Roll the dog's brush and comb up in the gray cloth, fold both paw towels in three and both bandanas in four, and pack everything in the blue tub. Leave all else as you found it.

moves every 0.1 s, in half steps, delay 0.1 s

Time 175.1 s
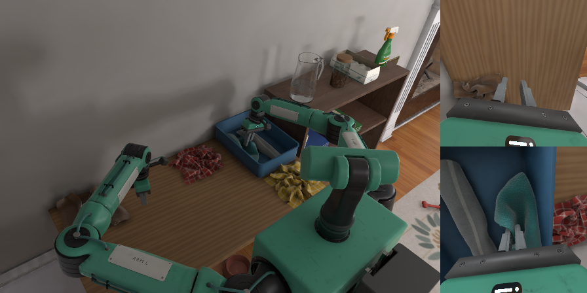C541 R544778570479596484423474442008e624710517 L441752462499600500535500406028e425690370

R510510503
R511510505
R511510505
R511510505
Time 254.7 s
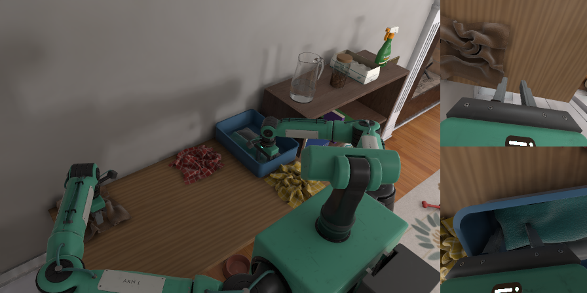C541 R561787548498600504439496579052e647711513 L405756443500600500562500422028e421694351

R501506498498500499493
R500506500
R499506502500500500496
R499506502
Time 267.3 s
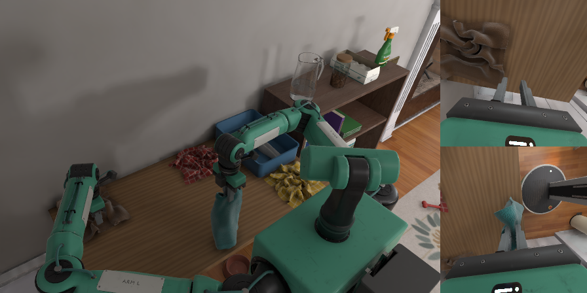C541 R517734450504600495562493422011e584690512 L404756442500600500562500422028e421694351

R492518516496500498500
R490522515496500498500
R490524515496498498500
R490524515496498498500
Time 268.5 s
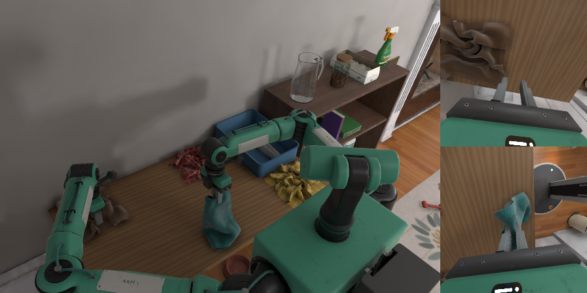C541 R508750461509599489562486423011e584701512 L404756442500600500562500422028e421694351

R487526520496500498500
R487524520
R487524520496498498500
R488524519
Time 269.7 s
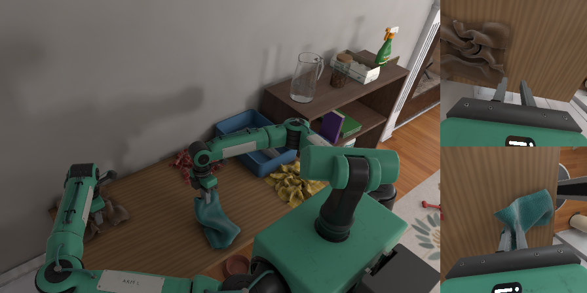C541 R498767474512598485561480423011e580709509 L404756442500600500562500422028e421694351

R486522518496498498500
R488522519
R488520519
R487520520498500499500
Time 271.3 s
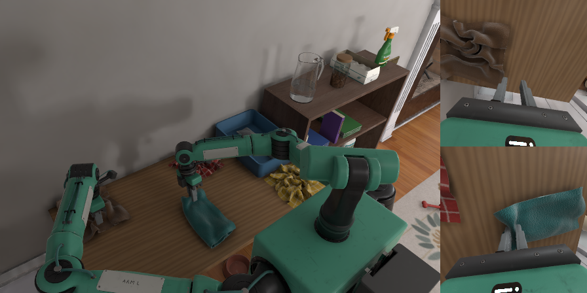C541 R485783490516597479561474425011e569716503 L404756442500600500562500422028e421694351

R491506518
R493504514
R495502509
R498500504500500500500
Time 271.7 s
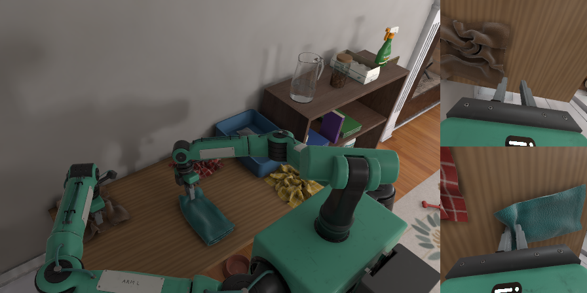C541 R483784493516597479561474425011e566717501 L404756442500600500562500422028e421694351

hold
hold
hold
R501496503500502500510
R500496504500502500520
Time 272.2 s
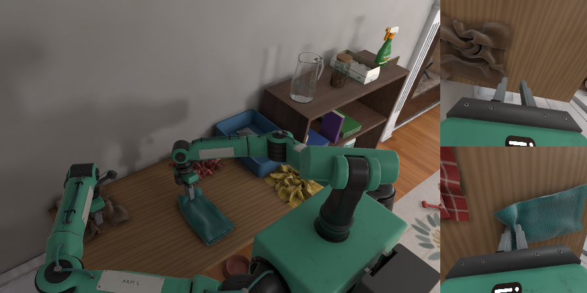C541 R482785493516597480561474425011e566717500 L404756442500600500562500422028e421694351

R498496504
R498496504
hold
hold
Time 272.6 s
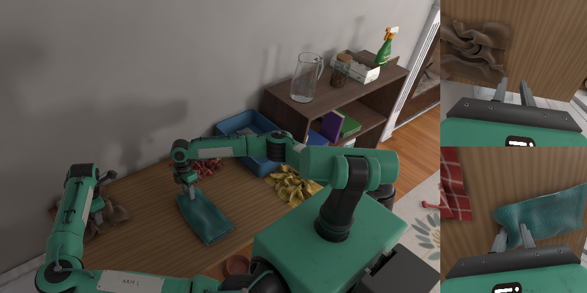C541 R481784495516597480560474424031e565717500 L404756442500600500562500422028e421694351

hold
R501488503 L514498498500494500500
R498476508502500501500 L530498495500486500500
R495462511505500503500 L548500493500476500500
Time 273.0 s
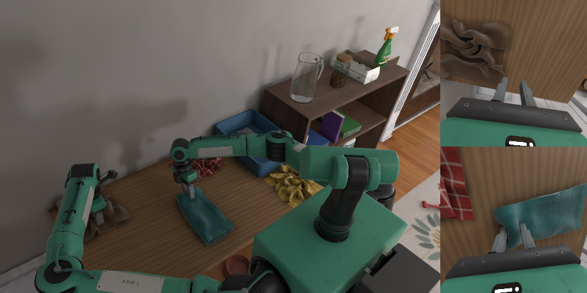C541 R481783495516597480560474424031e564716500 L406756442500600500565500424028e421694350

R494454512507500504500 L563502492500470500500
R495458511504500505500e496470503 L570504491500466500500
R499472506504500505505e496480503 L572504492502466501507
R503480504 L573504493504468500500
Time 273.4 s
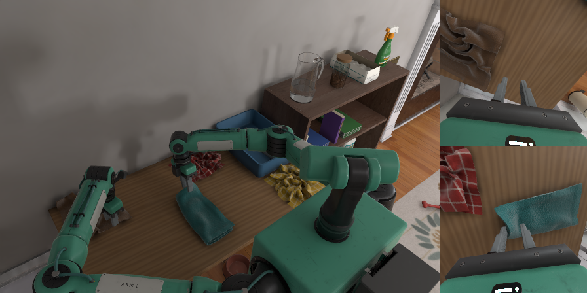C541 R479775497513598483560479423033e564711501 L418757441500600501580501440030e421694348

R506486501504500502504 L578506493504470500506
R509488500504500502500 L579506491504470500500
R512490499504500505504 L581508492506470501505
R514490498 L582508490506470501500e500502504
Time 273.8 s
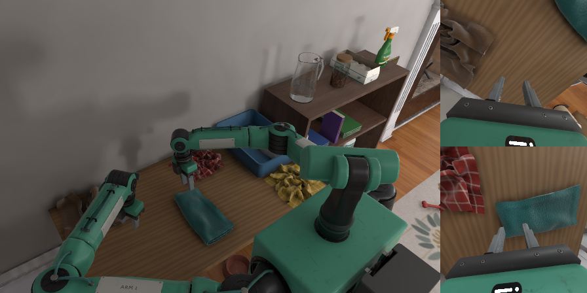C541 R480772498512598486561482423044e566709502 L434759440498600504591503459046e421695346

R514492498504500502504 L583510491506470501506e501502512
R516492499504500502500 L583508491506470501500e501502516
R517494498503500504504 L583510491504470500505
R519492498503500504500 L582510493506470501500
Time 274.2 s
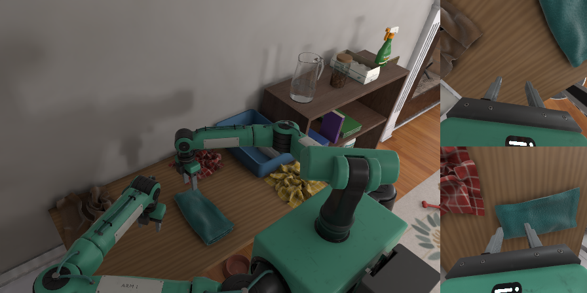C541 R483771498510599489561485422052e569709504 L451761438495600508598506481057e421695347

R520492497504500502503 L581512495506470501505
R520492497504500502500 L580512494507470499500
R519492498503500504504 L579512496505470498506
R519492498503500504500 L577514499504470500500
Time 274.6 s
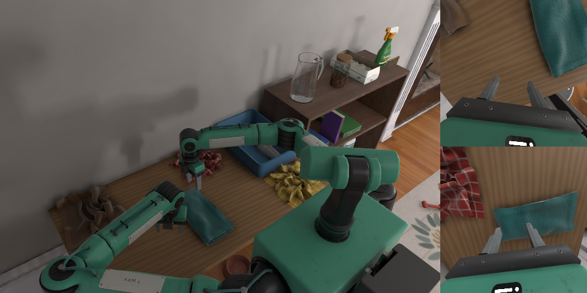C541 R486770497508599491561488422059e574708507 L468764438493599512600507503068e422698353

R520492497504500502504 L573512502506470501506
R520492497504500502500 L572512503508472502500e514514557
R518490496504500502504 L570514504511474501505e516518556
R519488498503500504500 L569514506514476503500e520522557
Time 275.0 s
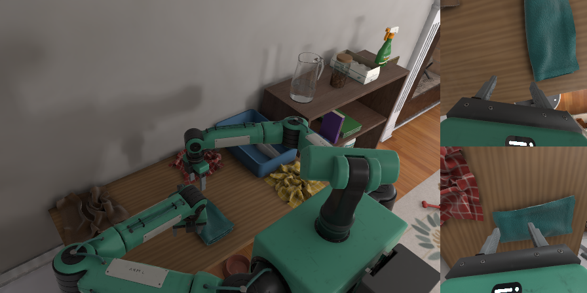C541 R490768497506600493562491422067e578707509 L483767439489598515597507525079e424701364

R520488497503500504504 L566514507514476503506e521530556
R522486496505500503500 L565516509515478501500e526528558
R522486496505500503504 L564518511517478502506e528530559
R522486496 L563518512516478504500e533540562
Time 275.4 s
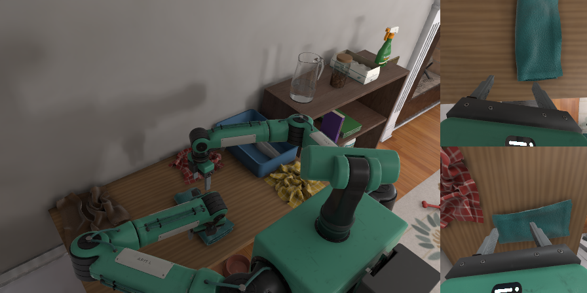C541 R494766496503600497562495421075e583706511 L496771441484596523591505542091e428706376

R521486498503500504506 L562518511514478503508e540542563
R521486498 L561518513515478501500e543540560
R522486496504500502500 L556518513515478501500e545536557
R518488496504500502500 L542514510513484502500e537532542
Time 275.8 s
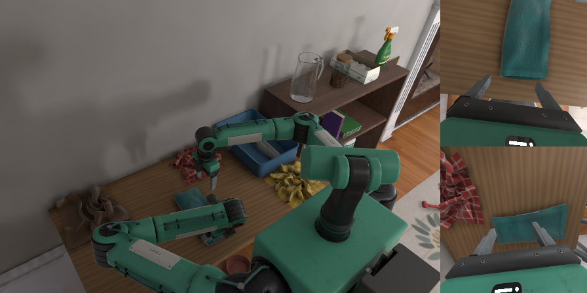C541 R498763496501600498562498421081e588705513 L509775444477592530583502556099e436715390

R511492497 L527508505508490502500e525520526
R505496496 L513504502
R502498496
L501500498500500500500
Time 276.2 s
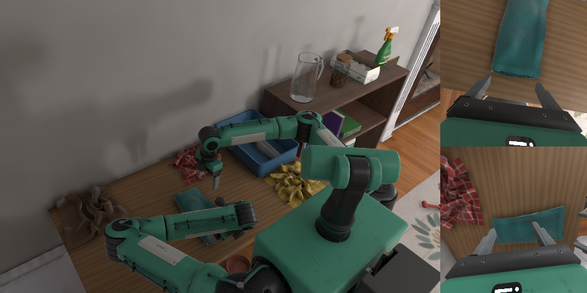C541 R500762496500600500562500421081e590704514 L514777446474591533578500562099e442719397

hold
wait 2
R499498497
hold
hold
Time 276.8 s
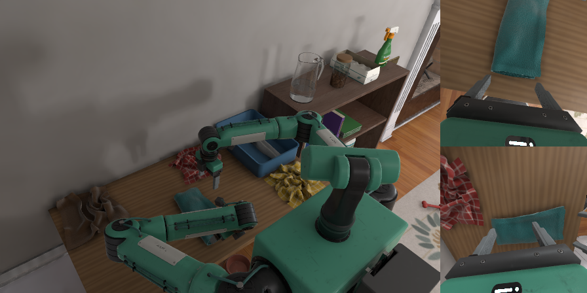C541 R500762496501600500562499421081e590704514 L514777446474591533578500562099e442719397

hold
R499502502498496504500
R495506506495492506500 L501498498
R491514513488488510500
R489518517484486514500e513518502
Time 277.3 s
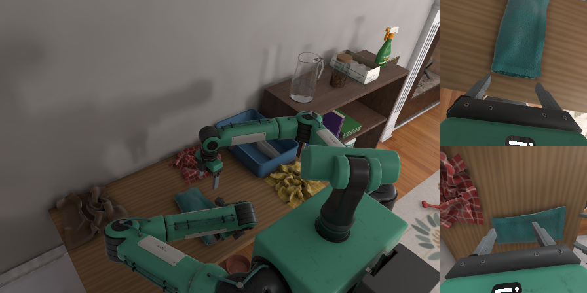C541 R499763496499600498564499423081e591705514 L514777446474591533578500562099e442719397

R488520519481484515500e515524501
R487520520481482515504
R487520520481482515500
R488520519483482516500
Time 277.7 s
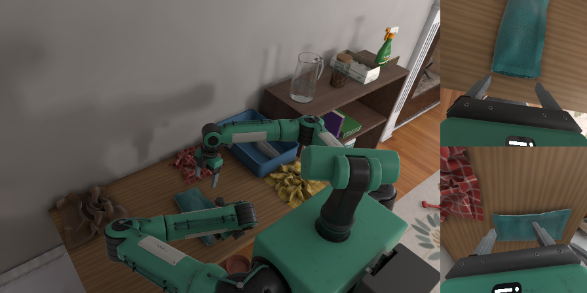C541 R496767501490598484573496432082e594710514 L514777446474591533578500562099e442719397

R488518519483482516500
R488518519484482514500
R488518519482484513500
R486518518481484515506
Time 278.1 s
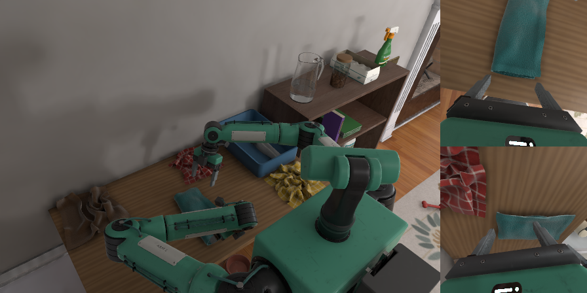C541 R494772505483594469582496443085e595716513 L514777446474591533578500562099e442719397

R488520519483482516500
R490518520484482514500
R490518520482482513500
R489516517484484514500
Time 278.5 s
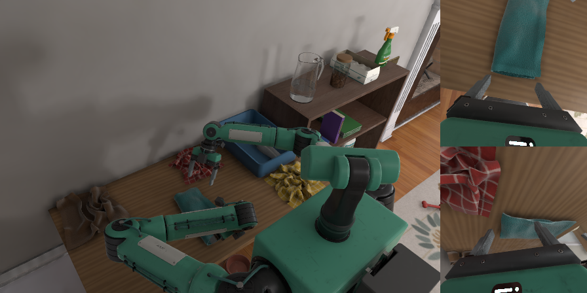C541 R491776509479587456588497453091e592723511 L514777446474591533578500562099e442719397

R492514512487488511500
R496506507492492507500
R499502502
hold
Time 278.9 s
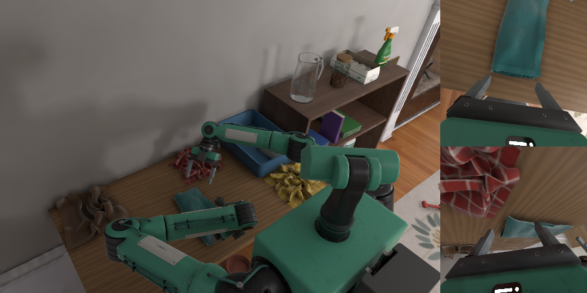C541 R489779513477579443593500463091e587726508 L514777446474591533578500562099e442719397

hold
hold
R499492497502496501500
R496488495504488500500
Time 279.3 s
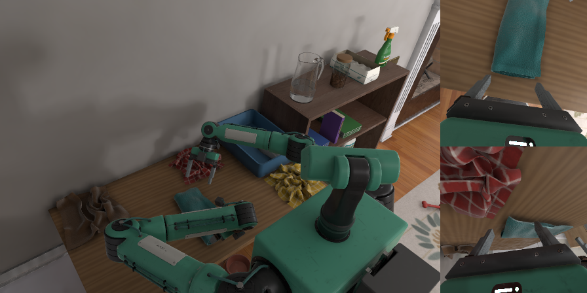C541 R489780513477579443593500463091e587726508 L514777446474591533578500562099e442719397

R492482494507480499500
R488480492508476497504
R486478493510472498500e446468486
R487480491510472498500
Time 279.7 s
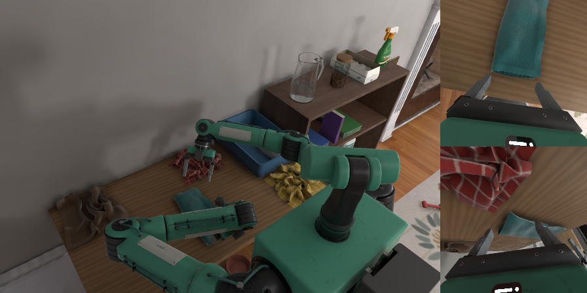C541 R487776512486582444597501478095e581723507 L514777446474591533578500562099e442719397

R487482491510472498500
R488486489510472498506
R487488491510472498500
R487490491510472498500
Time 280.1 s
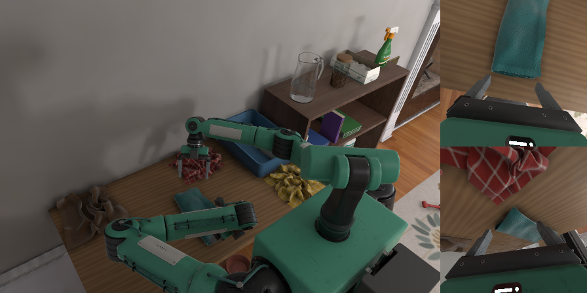C541 R484773511498586448600501499101e572718504 L514777446474591533578500562099e442719397

R487494491510472498500
R487498491509470500500 L501498498
R485500490508470502500
R485500490508472502500
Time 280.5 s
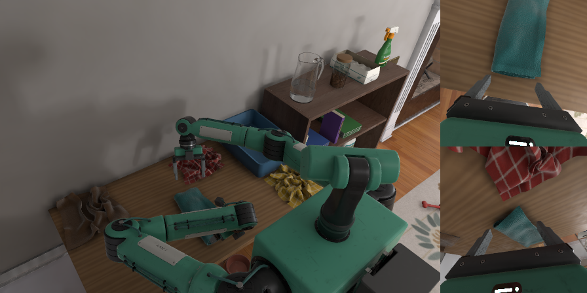C541 R481773509508588454598500517101e562715499 L514777446474591533578500562099e442719397

R486500488508472502500
R486502488505470503500
R485504490505470503500
R483506489505472503500
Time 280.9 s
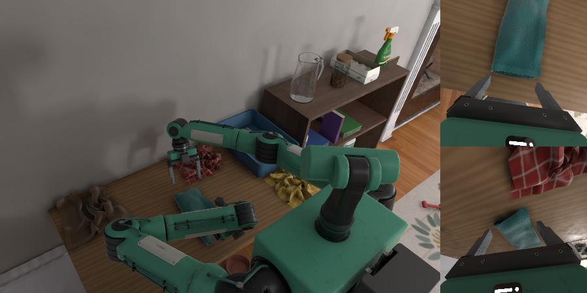C541 R477773508516590460592501538101e554713493 L514777446474591533578500562099e442719397

R484508487508472502500
R486508488508472502500
R489506490505478503500
R495504493502486501500
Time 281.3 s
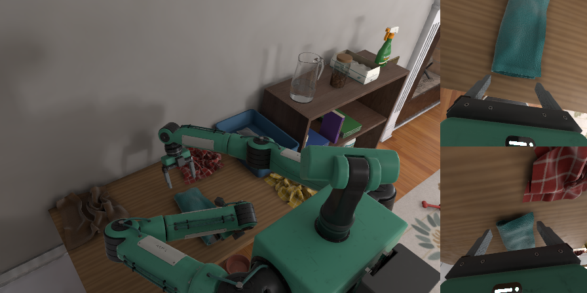C541 R473775506522592468582500557101e545712484 L514777446474591533578500562099e442719397

hold
hold
R506498496502500501500
R506498496
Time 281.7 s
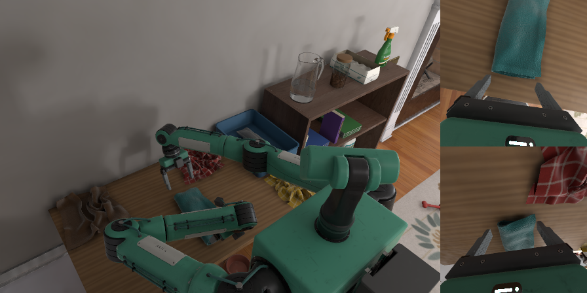C541 R472776505523593470579500562101e542711480 L514777446474591533578500562099e442719397

hold
hold
hold
R507496495
hold
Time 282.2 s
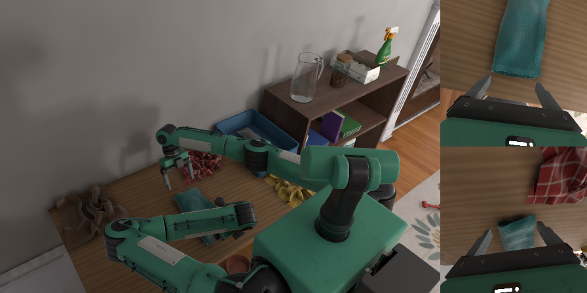C541 R472776505523593471579500562101e543711481 L514777446474591533578500562099e442719397

hold
R506498496
hold
hold
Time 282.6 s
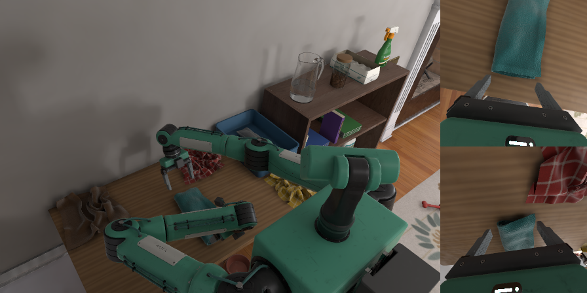C541 R472776505523593471579500562101e544712482 L514777446474591533578500562099e442719397

R508494493502506501500 L496494491502504501500
R514490487506512501493e534498538 L489490483504508502494
R520486479511520501500e553496554 L481486472505514503500
R523482473513526502489 L475482465507518504496
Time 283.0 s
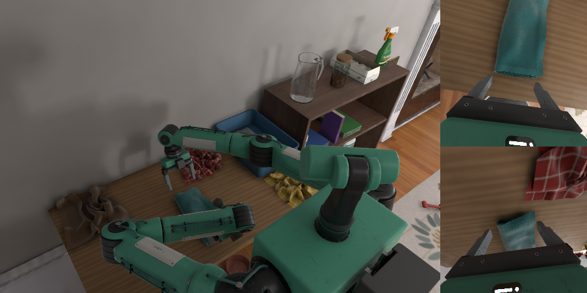C541 R473775503521594473582498557101e548712487 L512776444475590536581499559093e440718395

R523484469513528502500 L472480459507518504500
R523484469513530500489 L471482460507520504496
R524486467513530500500 L471484465506520505500
R525488468513528502496 L474484468506520505495
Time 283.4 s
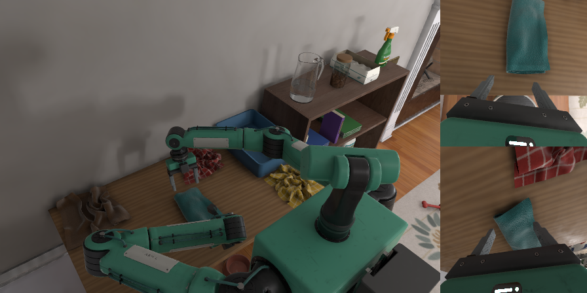C541 R478772498516596479592494538086e560711498 L506772435478587544589499546085e432714384

R525492468511528501500 L478486473507518504500e470474440
R524494472512528499500 L484494483505512503500
R516496481507518499500 L492498494502506501500
hold
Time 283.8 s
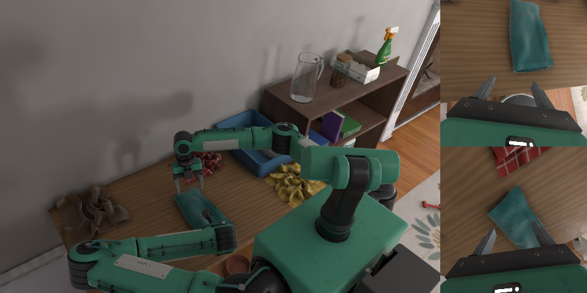C541 R482771492511598484598492520082e569710503 L502770431481585549593500537080e427710372

R503498499
hold
hold
hold
R500498500
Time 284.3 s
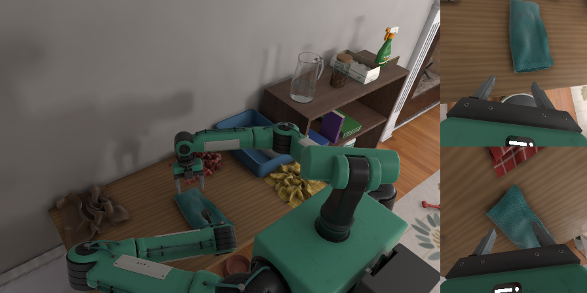C541 R483771491511598485598492518082e569710504 L501770431481585549593500536080e427709371

R499498502
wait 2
R503498499
hold
R504498497502504501471e497492501 L500498500500502500479
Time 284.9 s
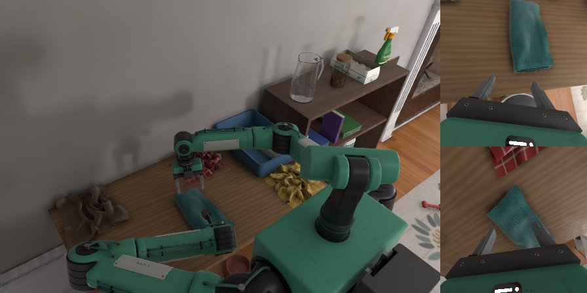C541 R483771491511598485598492518082e569710504 L501770431481585549593500536080e427709371

R506498492504508502500e503492504 L494498499502504501500
R510498485504516502500 L485498499502508501500
R514500478505524503500 L476496499502512501500
R518500473507528504500 L470496501502512501500
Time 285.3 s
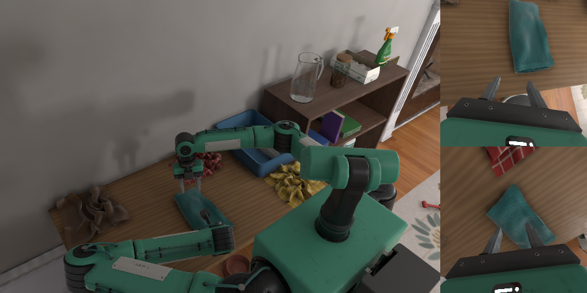C541 R483771490510599486599492512053e570709505 L500771431483585550594500533059e425708368

R520500470507528504500 L469496500502514501500
R521502468507530504500 L470496498502514501500
R522504466507530504500 L470496498502514501500
R525504465505530503500 L469498500502514501500
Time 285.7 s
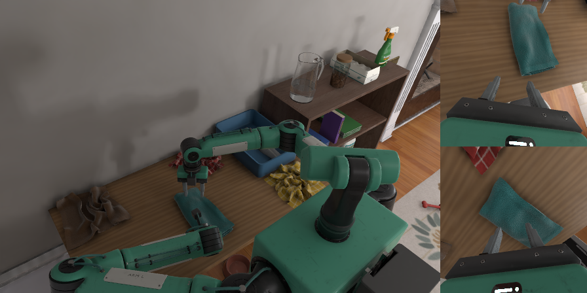C541 R487771484504599490599495490053e575710507 L493770431487584553597500523059e422704355

R525504464505530503500 L468498501502514501500
R526504462507530504500 L469498500503514499500e493476443
R526504462507528504500 L469496500503514499500
R529506461507528504500 L469496500502514501500
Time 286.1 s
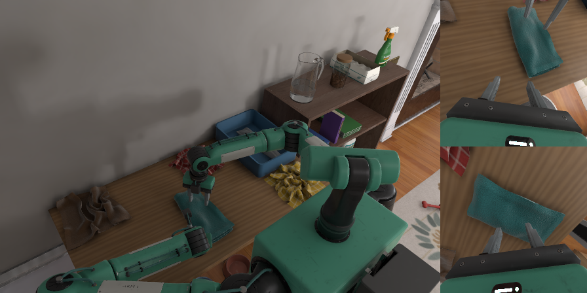C541 R492773477500600495595498468053e579712509 L486770431493583555599500513059e421700343

R529508461507530504500e510504503 L469498500502514501500
R530508459505530503500e505500503 L469498500502514501500
R531508457505530503500e503508499 L467498499502514501500
R533510458507530504500e501510498 L469498500502514501500
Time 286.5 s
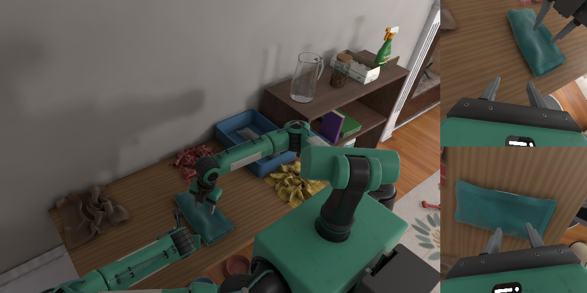C541 R497774470497600500587503451053e582712510 L479770431498583556600500504059e421697333

R533510458507530504500e499512497 L469496500504514502500
R534520455507530504500 L469498500502518501500
R536530451504528505500 L469498500503522499500
R532532456504524506500 L473498500503520499500
